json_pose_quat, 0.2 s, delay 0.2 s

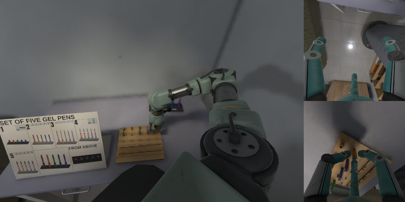R 364 -376 62, 0 0 -100, -77 64 0, 22, tips 0 -19 146, 17 9 147, -16 9 146. L 359 268 369, 0 1 -100, 0 -100 -1, 142, tips 0 82 147, 71 -41 147, -71 -41 147. Base. Head -45 42. Camera 84 -60 669, 52 -52 -67, -71 -71 0
{"right": {"position": [0.364, -0.376, 0.062], "rotation": [0.000, 0.424, -0.906, 0.001], "gripper": 0.022, "thumb": [0.000, -0.019, 0.146], "index": [0.017, 0.009, 0.147], "middle": [-0.016, 0.009, 0.146]}, "left": {"position": [0.359, 0.268, 0.369], "rotation": [0.003, -1.000, 0.002, -0.001], "gripper": 0.142, "thumb": [0.000, 0.082, 0.147], "index": [0.071, -0.041, 0.147], "middle": [-0.071, -0.041, 0.147]}, "base": [0.000, 0.000, 0.000], "head": [-0.783, 0.734]}

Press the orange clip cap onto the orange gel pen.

{"right": {"position": [0.364, -0.376, 0.060], "rotation": [-0.001, 0.424, -0.906, 0.001], "gripper": 0.013, "thumb": [0.000, -0.014, 0.146], "index": [0.013, 0.007, 0.147], "middle": [-0.012, 0.007, 0.146]}, "left": {"position": [0.359, 0.268, 0.370]}}
